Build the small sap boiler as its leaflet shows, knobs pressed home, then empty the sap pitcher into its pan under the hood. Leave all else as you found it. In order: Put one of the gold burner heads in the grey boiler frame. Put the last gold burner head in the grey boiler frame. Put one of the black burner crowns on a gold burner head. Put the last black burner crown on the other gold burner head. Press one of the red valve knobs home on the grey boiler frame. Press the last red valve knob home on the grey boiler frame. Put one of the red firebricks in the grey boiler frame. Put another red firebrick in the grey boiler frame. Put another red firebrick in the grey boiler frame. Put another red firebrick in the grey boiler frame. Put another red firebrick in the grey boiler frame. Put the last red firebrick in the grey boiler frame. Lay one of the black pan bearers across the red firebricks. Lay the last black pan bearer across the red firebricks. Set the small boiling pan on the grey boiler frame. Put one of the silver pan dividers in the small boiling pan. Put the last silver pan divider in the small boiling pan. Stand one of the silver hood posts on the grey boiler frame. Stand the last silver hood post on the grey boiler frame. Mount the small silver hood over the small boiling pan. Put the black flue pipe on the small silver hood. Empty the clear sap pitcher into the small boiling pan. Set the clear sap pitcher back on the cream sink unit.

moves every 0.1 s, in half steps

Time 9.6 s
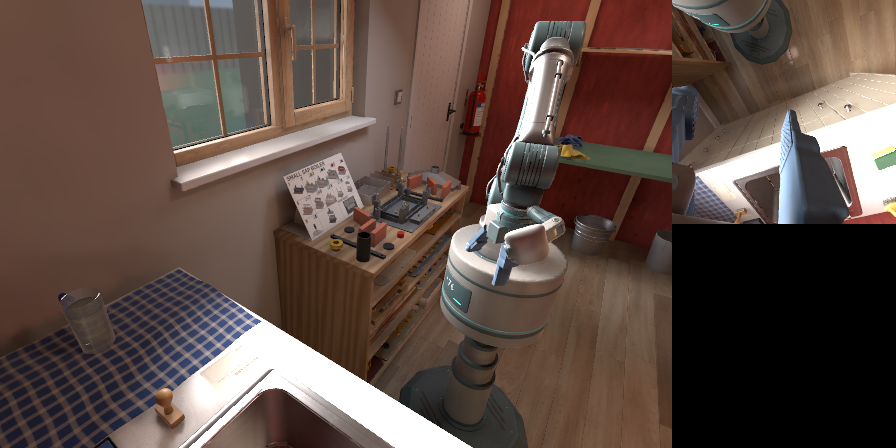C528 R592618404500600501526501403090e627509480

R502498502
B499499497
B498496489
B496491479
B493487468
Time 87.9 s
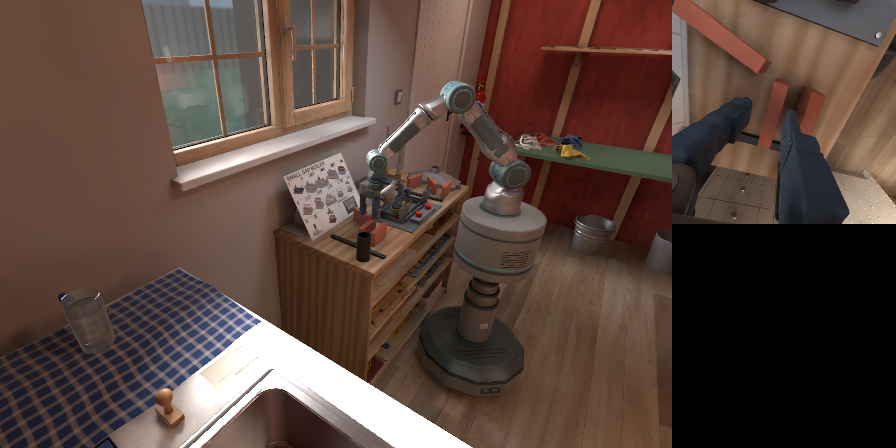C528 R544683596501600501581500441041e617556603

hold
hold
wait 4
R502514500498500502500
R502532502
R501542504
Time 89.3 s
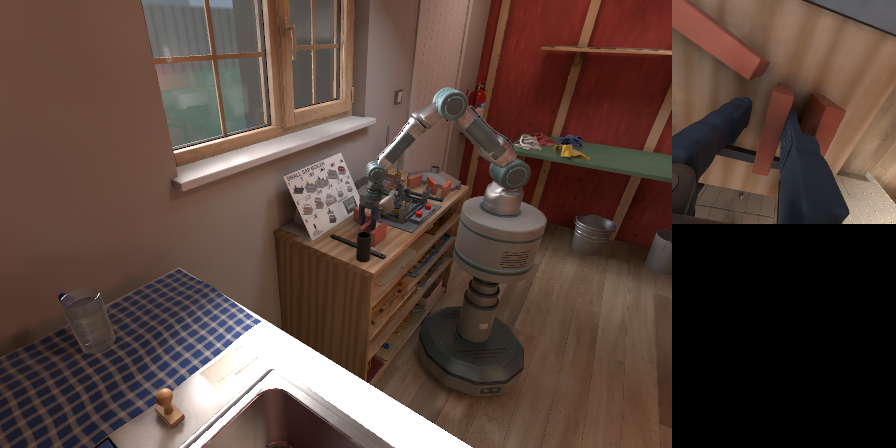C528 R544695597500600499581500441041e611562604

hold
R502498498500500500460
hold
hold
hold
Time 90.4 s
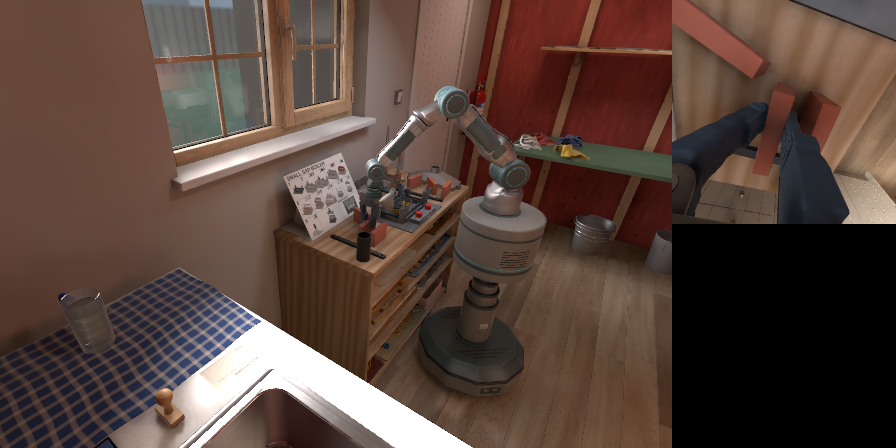C528 R544690597500600500581499441022e613560604

R502448500
R500468500
hold
hold
hold
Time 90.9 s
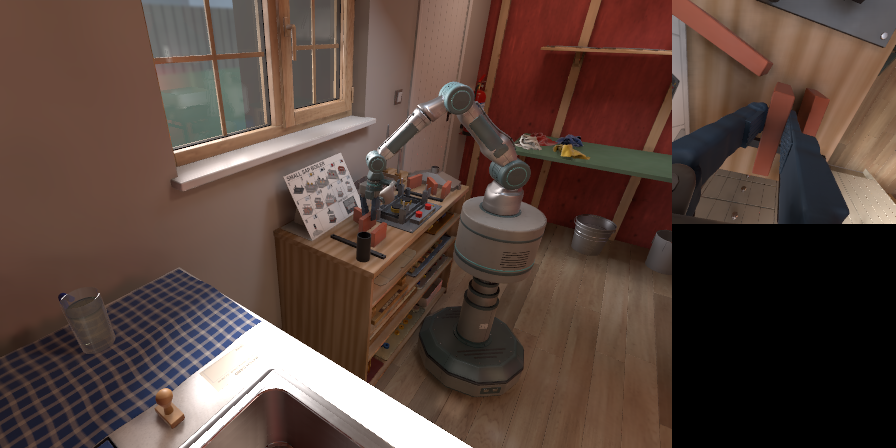C528 R544684597501600500581499441022e616557604

R518490517
R537486537500500502500
R560480561
R574478579
R585476590
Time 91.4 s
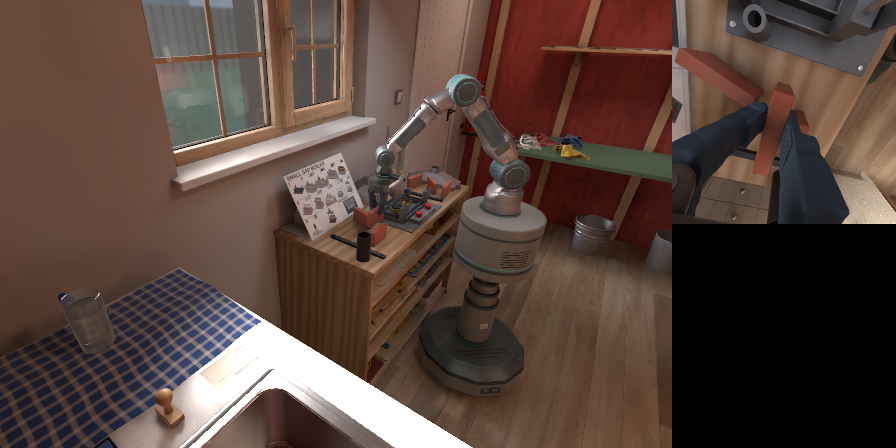C528 R555681609499600499581500441022e624550610

R588476595
R584474598
R579474604
R568474610502500498500
R557472617
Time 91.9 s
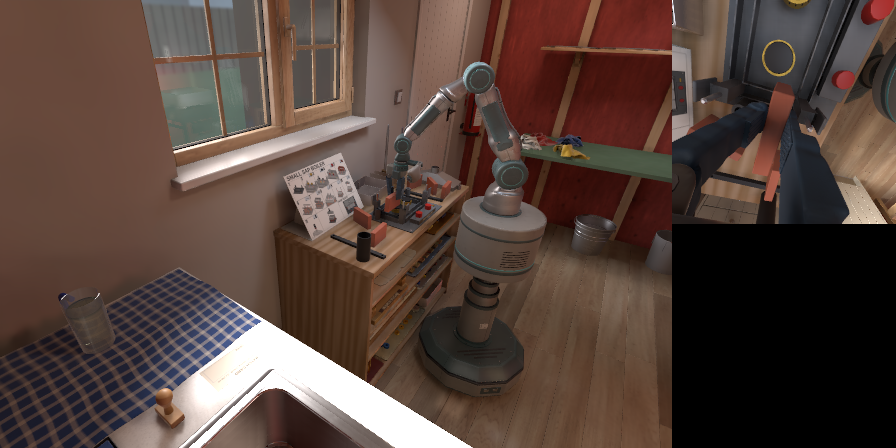C528 R576675636499600498581500441022e640541622

R544472621
R534472624
R523472626
R515472627
R510474622
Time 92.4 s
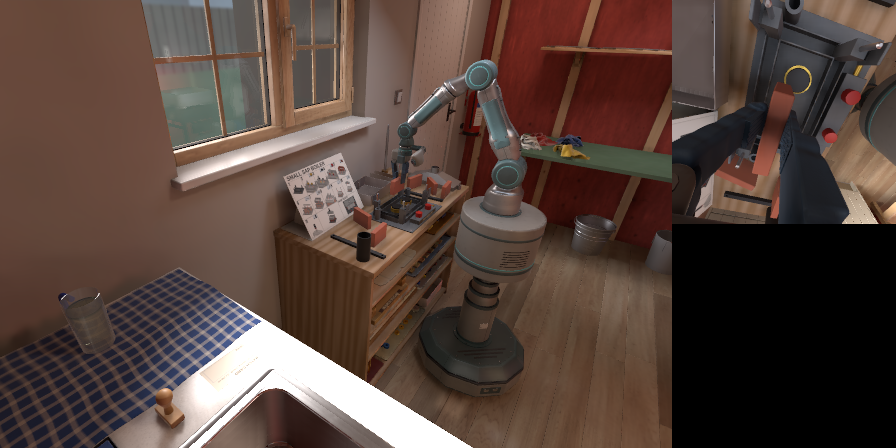C528 R584669670500600498581499441022e646540634

R509480608
R507504570
R504526533
R501528508
R502516500
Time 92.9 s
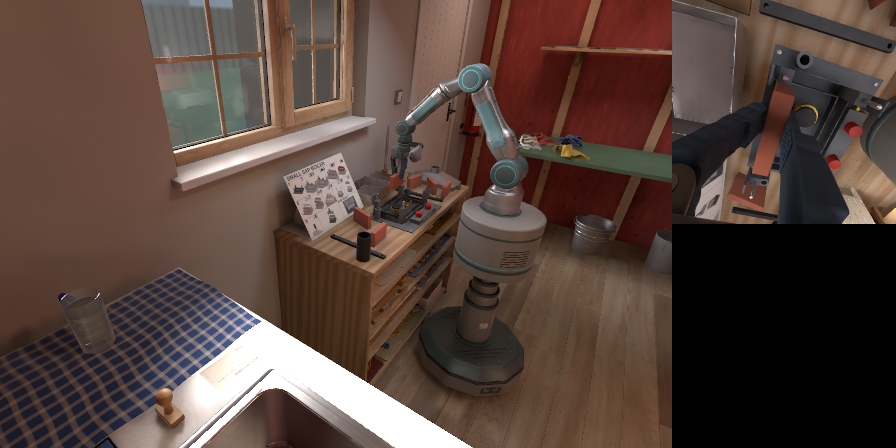C528 R585672686500600499581499441022e643544643

R502504498
hold
hold
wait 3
R499502496
R497512494
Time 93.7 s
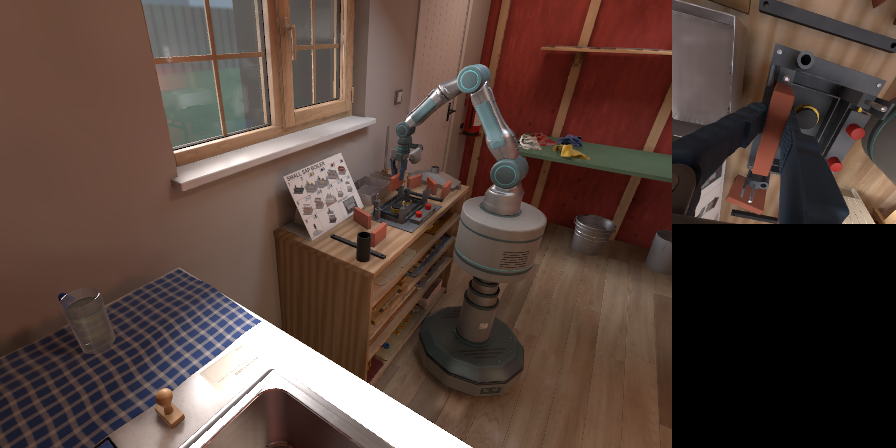C528 R585673686500600499581500441022e642545643

R499522496
R500530498
R502538498
R502542498
R502544498
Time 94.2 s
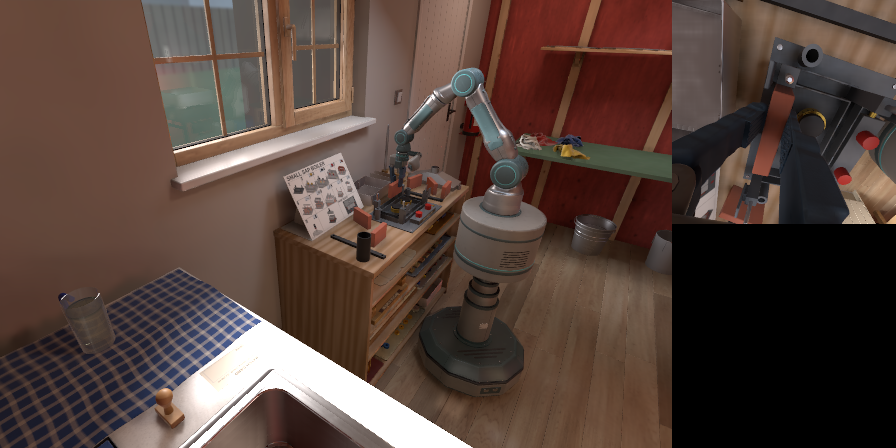C528 R585683686500600499581500441022e637549647

R502544498
R502540498
R502534500
R502518498
hold
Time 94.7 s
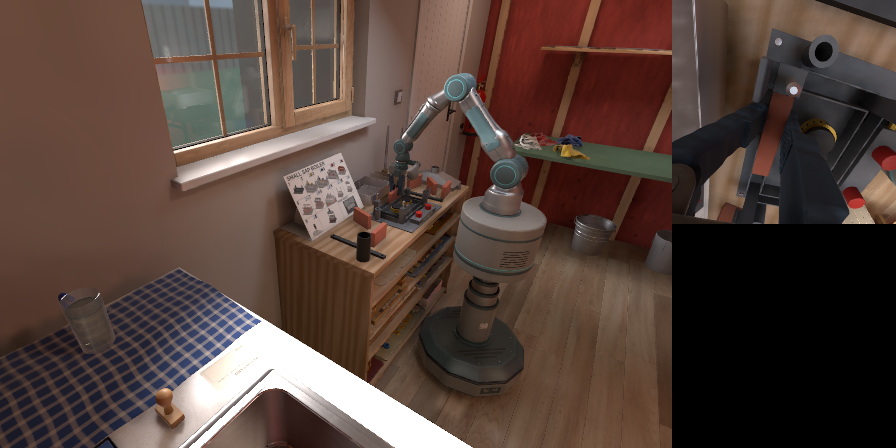C528 R585694686500600499581499441022e632554651

hold
R502500498500500500515
R502500498500500500512
hold
hold
